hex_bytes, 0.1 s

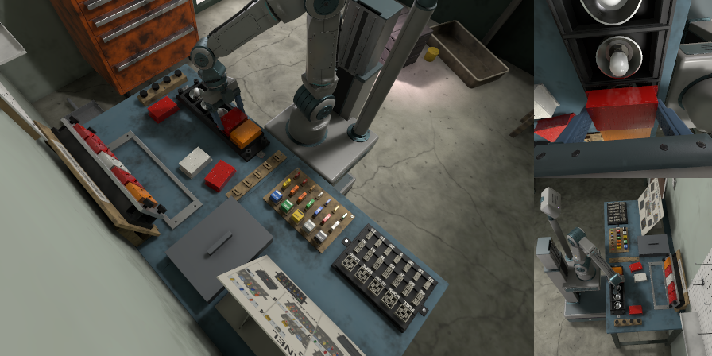R -81 810 651, 29 91 -28, 70 0 71, 83. Base. Camera 873, 4 88 47, 100 -5 0

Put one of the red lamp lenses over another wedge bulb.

8017F58228008008005D8800800800
